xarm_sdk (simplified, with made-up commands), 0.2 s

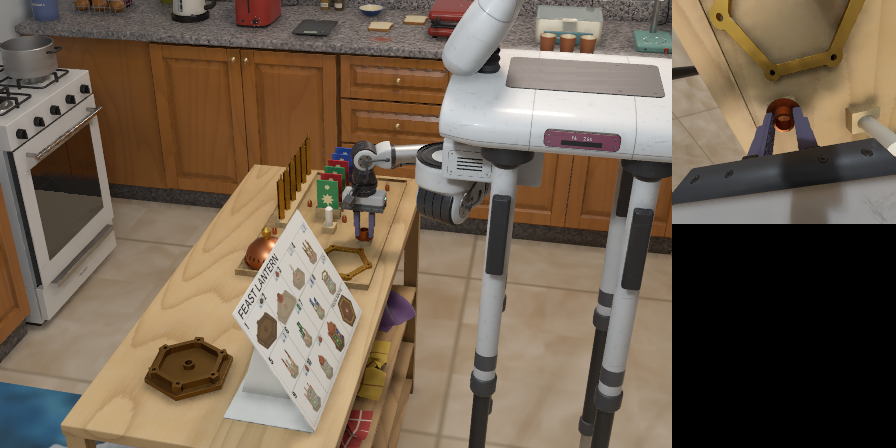R 482 -273 40, 0 1 -100, 100 -2 0, 26. Base. Camera 62 1663 1181, 22 -84 -49, -97 -24 -2
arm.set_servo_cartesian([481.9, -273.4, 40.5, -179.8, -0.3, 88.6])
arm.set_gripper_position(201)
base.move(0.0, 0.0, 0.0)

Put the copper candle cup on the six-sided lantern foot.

arm.set_servo_cartesian([482.6, -272.6, 66.3, -179.8, -0.3, 88.7])
arm.set_gripper_position(0)
base.move(0.1, 0.1, 0.0)
